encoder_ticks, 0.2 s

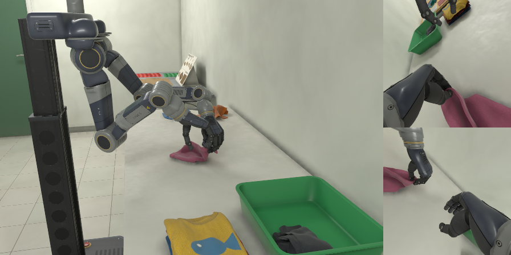R joints -14 13 49 116 20 -94 -41, 435 -301 962, 9 2 -100, 98 20 9, 36, tips 15 21 124, 21 72 125, 4 72 125, -12 73 122, -27 75 109. L joints -14 46 -33 52 45 -66 -43, 517 -128 868, -1 5 -100, -21 98 5, 0, tips 14 -36 124, 17 -50 125, 4 -48 126, -12 -47 122, -28 -49 109. Torso joints 650. Base. Camera 222 -1361 1377, 17 94 -31, 98 -18 -1
1891,2195,2601,3369,2280,975,1580,36,15,21,124,21,72,125,4,72,125,-12,73,122,-27,75,109,1890,2568,1675,2642,2563,1295,1560,0,14,-36,124,17,-50,125,4,-48,126,-12,-47,122,-28,-49,109,650,0,0,2048

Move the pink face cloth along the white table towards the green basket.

1891,2195,2602,3368,2281,975,1580,36,14,21,124,21,73,125,4,72,126,-13,73,122,-27,75,109,1852,2612,1677,2542,2601,1311,1481,0,18,-61,113,19,-36,119,5,-39,121,-12,-47,122,-28,-49,109,650,0,0,2048
